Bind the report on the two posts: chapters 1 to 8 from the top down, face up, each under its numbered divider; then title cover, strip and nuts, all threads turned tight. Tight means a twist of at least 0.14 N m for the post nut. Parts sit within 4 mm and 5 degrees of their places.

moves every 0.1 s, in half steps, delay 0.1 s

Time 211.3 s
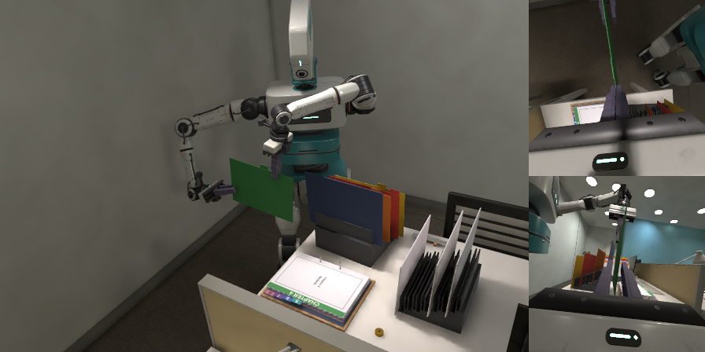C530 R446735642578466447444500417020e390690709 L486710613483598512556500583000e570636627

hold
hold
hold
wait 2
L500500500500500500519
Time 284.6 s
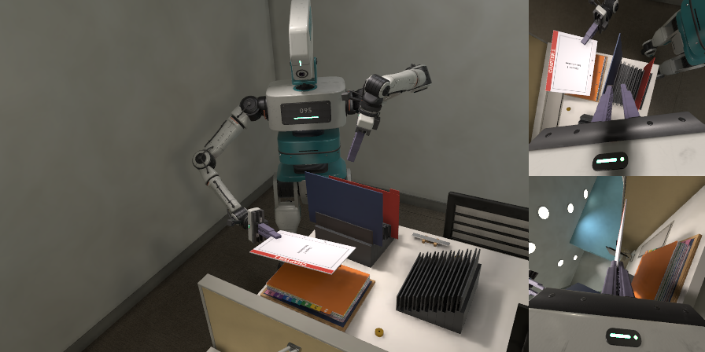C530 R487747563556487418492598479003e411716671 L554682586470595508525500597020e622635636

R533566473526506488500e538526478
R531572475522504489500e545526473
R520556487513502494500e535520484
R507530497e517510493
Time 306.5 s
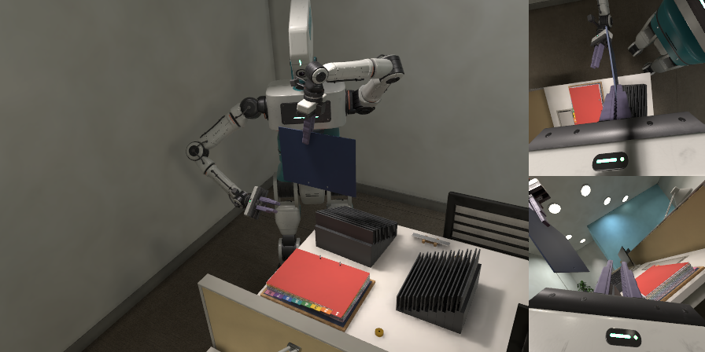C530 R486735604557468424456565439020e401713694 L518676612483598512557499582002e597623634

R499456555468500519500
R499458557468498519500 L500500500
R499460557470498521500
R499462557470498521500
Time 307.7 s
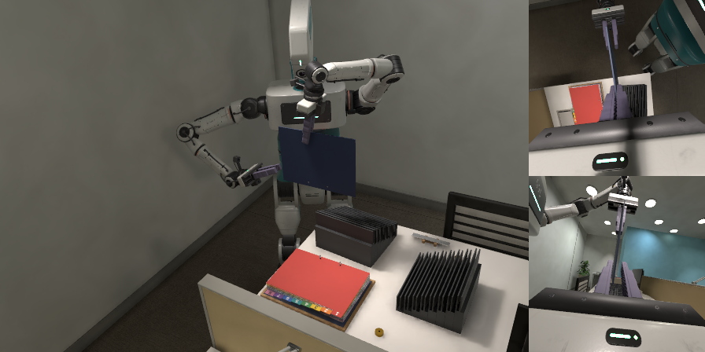C530 R491710631575458448443499418020e392695704 L518676612483598512557500582002e597623634

hold
R520490487
R539478474
R541476470
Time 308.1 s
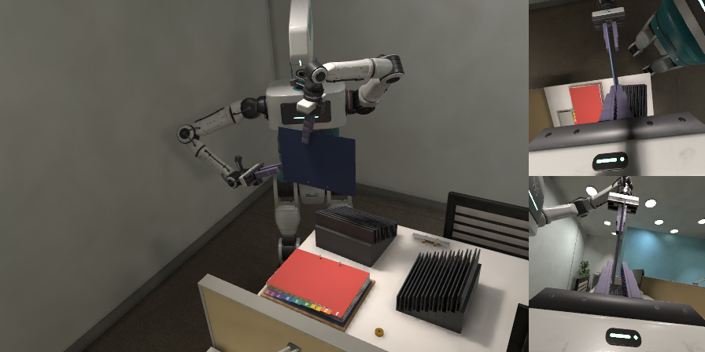C530 R494708629574457448443500418020e392697703 L518676613483598512557500582002e597623634

R535480475502500500500
R523486484
R512494492500500500480
R505498497
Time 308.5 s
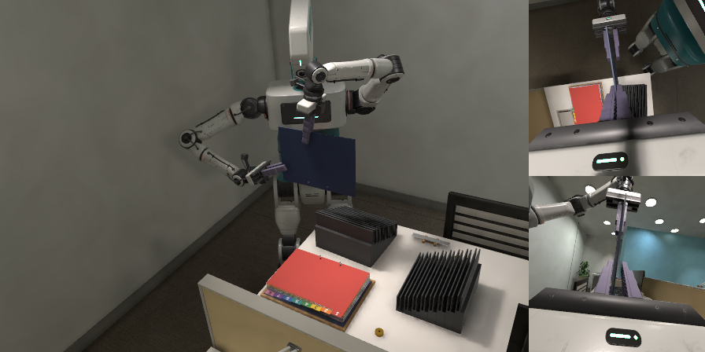C530 R500704624574458448443500418020e394702699 L518676612483598512557500582002e597623634

R502498498
hold
hold
hold
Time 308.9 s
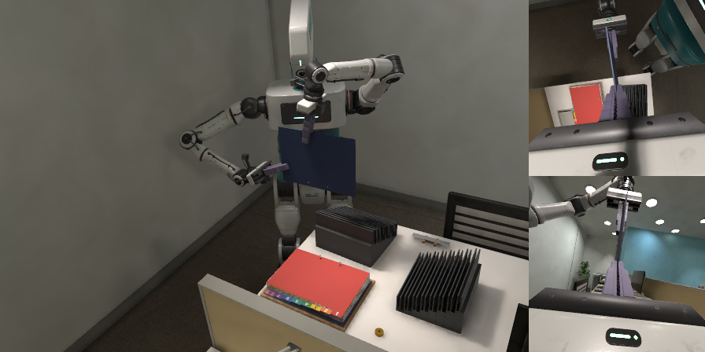C530 R501704624575458449443500418002e394702699 L518676612483598512557500582002e597623634

hold
hold
L500500500500500500517
hold
R500498498 L500498500
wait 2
R500498502
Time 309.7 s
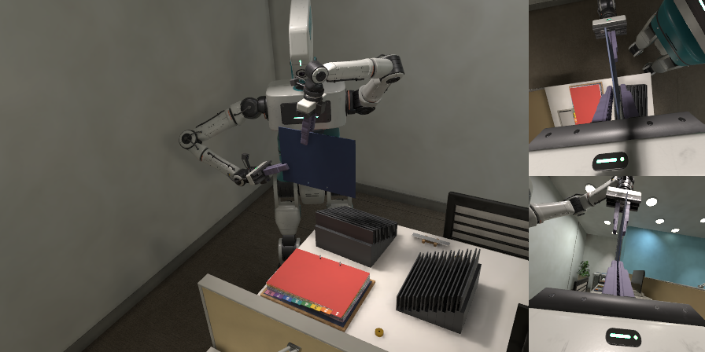C530 R501704624575458448443500418002e394702699 L518675612483598512557500582019e598623635

L500498500
L500496500
L502488500
L509454495
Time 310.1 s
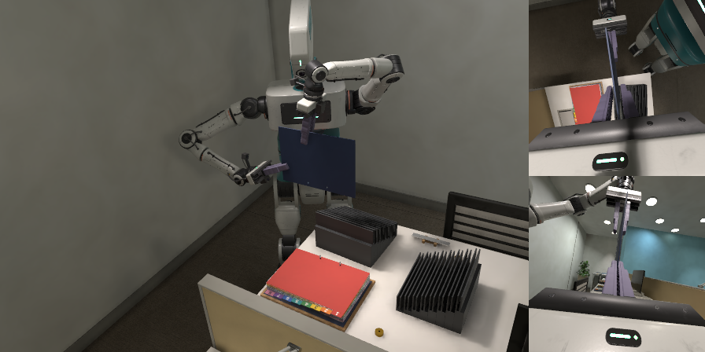C530 R501704624575458448443500418002e394702699 L518675612483598512557500582019e597623635

L516420488
L519408483497498504500
R499500496503500496500 L522416475493494507500e498478522
R496510477512500490500e505510485 L533442461488488510500e523486520
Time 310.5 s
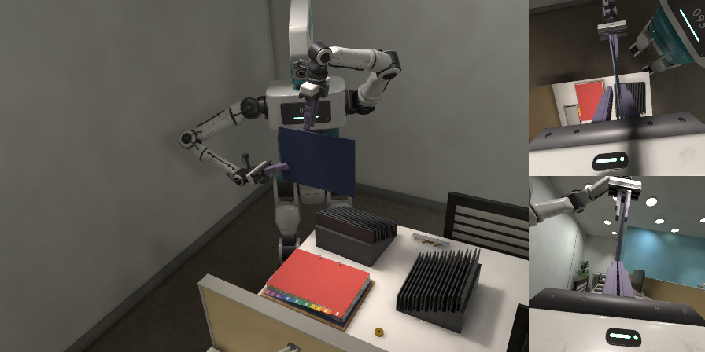C530 R501704624575458448443500418002e394702699 L522658609481598510556503583019e596620637

R493520456521498483500 L543470446488484514500e545498511
R491526444526498480500 L557498435492484509500
R489528443528500478500 L566520432498486500500
R489528445528500478500 L559542437503488494500
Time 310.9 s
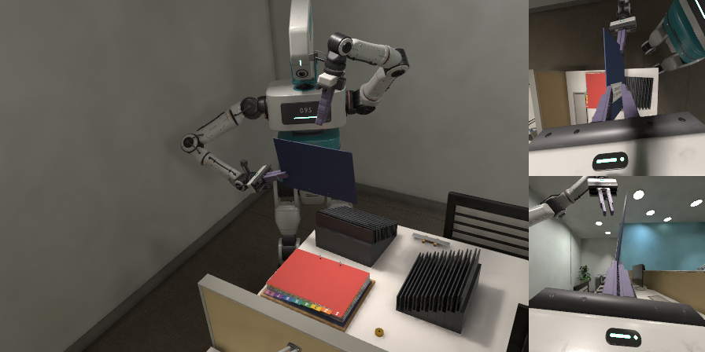C530 R499709614570459442445521419002e396705695 L533653597474596501546512588019e603619640

R491530446528500480500 L548560441505490495500
R491532446528500480500 L535574445505492495500
R489534445528500480500 L525582447503490494500
R488536447528500478500 L518586452503490494500e504530478
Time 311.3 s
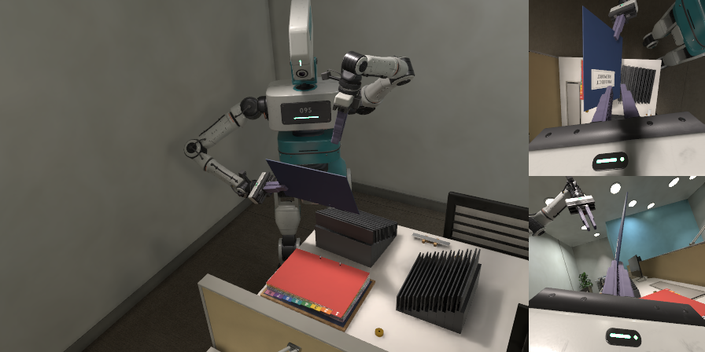C530 R497716602564462433450546427002e399710691 L542667584477597502539507592019e606626635

R490538448528500478500 L513588456503492494500e501530480
R492542448528502480500 L511590457503492496500e498534477
R490542448528502480500 L509590457503490496500
R490544450526500480500 L509590459503490496500
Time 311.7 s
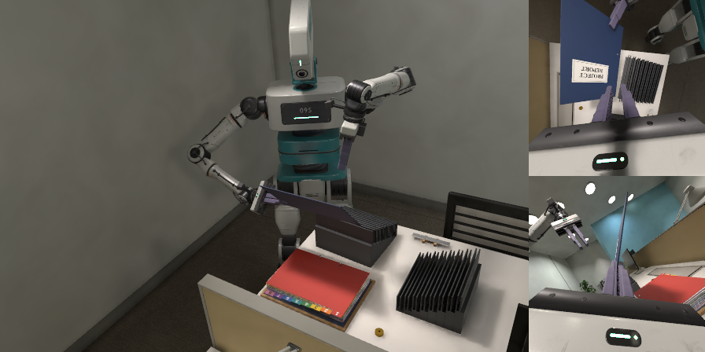C530 R495725591558469425459568440002e403715687 L545687574480598504533503594019e606633629

R492544450526500480500 L507590461503492496500
R494544452528500480500 L505592460501492496500
R494542452528500480500e516508474 L504584464501492496500
R493542454528502480500e516506474 L502552478
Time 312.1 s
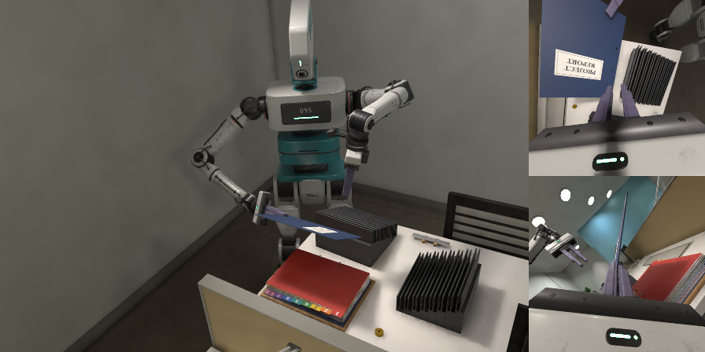C530 R493735579554477419470585456002e407719682 L546707566483598505527500596019e604643623

R493544456528502480500
R493542458526500480500
R495542457528500480500
R495544457528500480500
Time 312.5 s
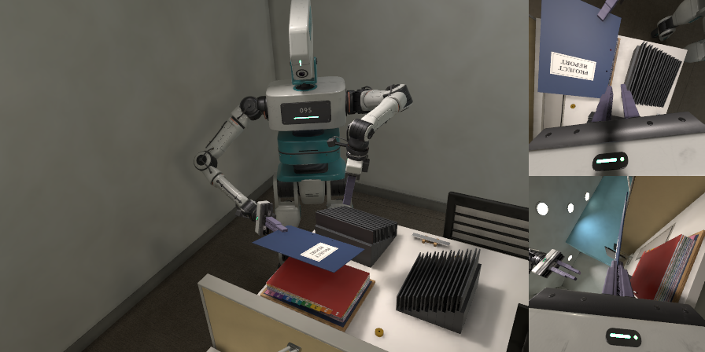C530 R492745570551488415484596476002e411720677 L547711564483599504526500597019e602646622

R497550459526502480500
R500564462523502482500
R506572464521500485500
R504554478512500490500
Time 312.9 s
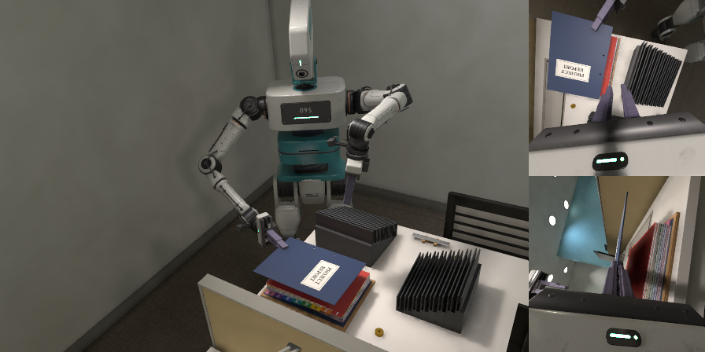C530 R492758560550498413497600496002e416722671 L547711564483599504526500597019e602646622

R501528494505500497500
R500514502
hold
hold
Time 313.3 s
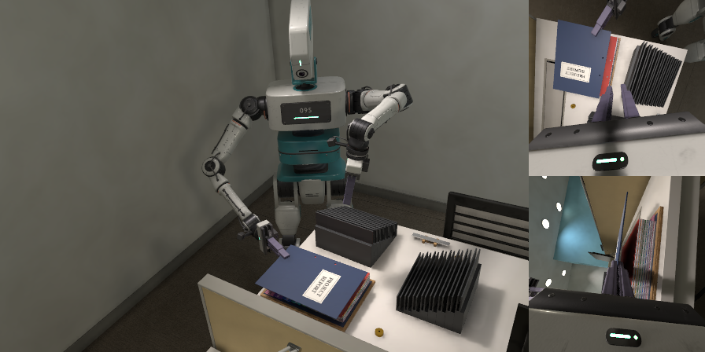C530 R492764559550501413500600501002e420724668 L547711564483599504526500597019e602646622

hold
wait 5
R512500516
R521502530
R521504530e502510512
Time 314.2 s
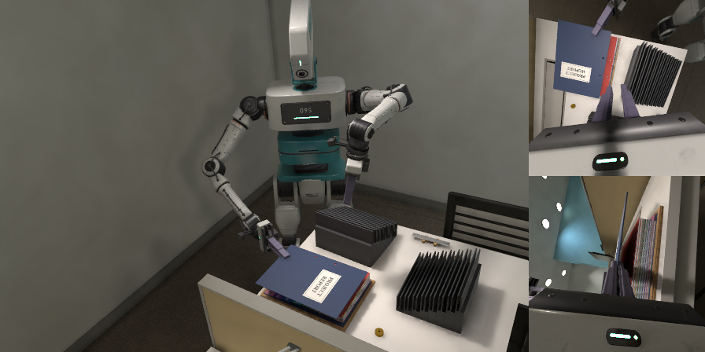C530 R493764560550501413500600501002e420724669 L547711564483598504526500597019e602646622

R517504521e503506507
R512508514e504506503
R507506509
R503506505
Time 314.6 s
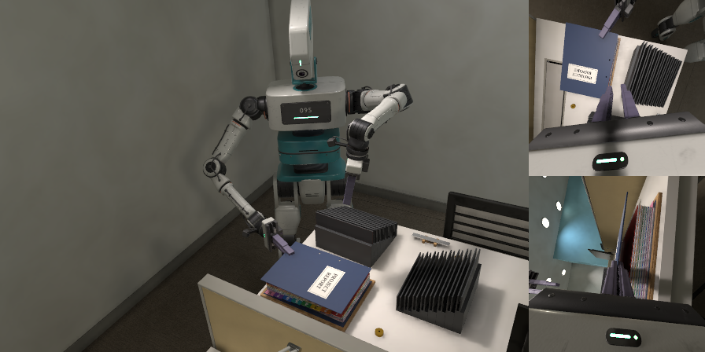C530 R497766565550501413500600501002e420726671 L547711564483599504526500597019e602646622

R502508502
R500510500
R500510500498500500500
R500504498495500505500
